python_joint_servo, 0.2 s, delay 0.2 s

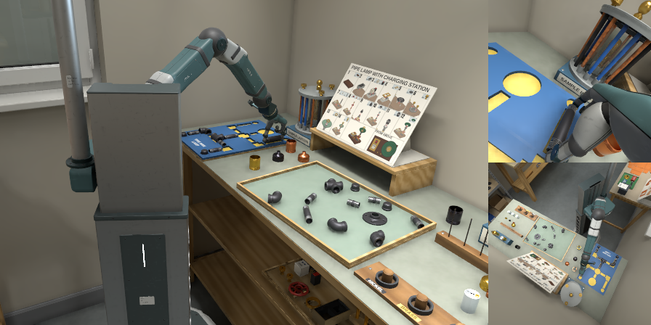R joints 50 49 90 4 19, 505 -492 36, 17 10 -98, 42 -91 -2, 56, tips 15 -3 125, 15 92 125, 7 45 63. Torso joints 664. Base. Camera -1307 -174 743, 91 -10 -41, -9 -100 3
arm.servo_j([0.874, 0.857, 1.563, 0.072, 0.327])
arm.gripper.move(0.056)
arm.move_thumb(0.015, -0.003, 0.125)
arm.move_index(0.015, 0.092, 0.125)
arm.move_middle(0.007, 0.045, 0.063)
torso.move(0.664)
base.move(0.000, 0.000, 0.000)

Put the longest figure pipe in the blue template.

arm.servo_j([0.874, 0.866, 1.561, 0.064, 0.327])
arm.gripper.move(0.041)
arm.move_thumb(0.016, 0.035, 0.124)
arm.move_index(0.018, 0.055, 0.122)
base.move(0.000, 0.000, -0.001)
